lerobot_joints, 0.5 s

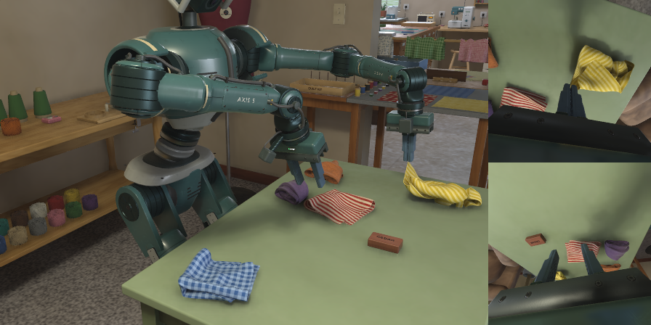R joints 102 45 -108 116 95 -54 -19, 431 -93 954, 13 37 -92, -99 7 -12, 44. L joints 82 43 -85 81 -98 86 127, 554 263 922, 7 0 -100, 100 -1 7, 1. Torso joints 389. Base. Camera 849 -977 1362, -52 78 -35, 83 55 -2
{"right_j1.pos": 102.4, "right_j2.pos": 45.3, "right_j3.pos": -108.5, "right_j4.pos": 115.7, "right_j5.pos": 94.6, "right_j6.pos": -54.5, "right_j7.pos": -19.3, "right_grip.pos": 40, "left_j1.pos": 82.5, "left_j2.pos": 43.3, "left_j3.pos": -84.6, "left_j4.pos": 80.7, "left_j5.pos": -98.2, "left_j6.pos": 86.1, "left_j7.pos": 126.7, "left_grip.pos": 1, "t1.pos": 389.1, "forward.pos": 0.0, "left.pos": 0.0, "turn_left.pos": 0.0}

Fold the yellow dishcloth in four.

{"right_j1.pos": 102.4, "right_j2.pos": 45.3, "right_j3.pos": -108.5, "right_j4.pos": 115.6, "right_j5.pos": 94.6, "right_j6.pos": -54.5, "right_j7.pos": -19.3, "right_grip.pos": 40, "left_j1.pos": 90.3, "left_j2.pos": 42.0, "left_j3.pos": -81.6, "left_j4.pos": 77.9, "left_j5.pos": -96.0, "left_j6.pos": 93.3, "left_j7.pos": 118.5, "left_grip.pos": 0, "t1.pos": 389.1, "forward.pos": 0.0, "left.pos": -0.2, "turn_left.pos": 0.0}
